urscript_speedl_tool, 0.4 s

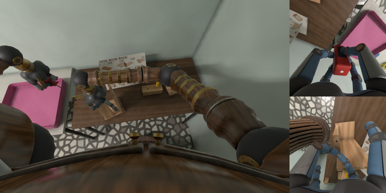R -289 759 309, 0 100 0, 42 0 91, 2, tips 0 -10 161, 116 0 177, 1 11 161, -116 0 177. L -606 660 420, -17 97 20, -10 18 -98, 31, tips 0 25 176, 15 -12 173, -21 -25 176, -34 13 179. Base. Camera 1078, 0 91 42, 100 0 0

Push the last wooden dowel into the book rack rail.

speedl(in_tool([-0.001, -0.001, -0.001, 0.00, 0.00, 0.00]), a=5) # right
rq_move(242) # right
set_thumb([0.000, -0.045, 0.027]) # right
set_index([0.000, 0.000, 0.000]) # right
set_middle([0.000, 0.066, 0.045]) # right
set_ring([0.000, 0.000, 0.000]) # right
speedl(in_tool([0.001, 0.001, -0.001, 0.00, 0.00, 0.00]), a=5) # left
rq_move(234) # left
set_thumb([0.000, 0.000, 0.000]) # left
set_index([0.000, 0.002, 0.000]) # left
set_middle([0.000, 0.000, 0.000]) # left
set_ring([0.000, 0.000, 0.000]) # left
set_base([0.000, 0.000, 0.000])
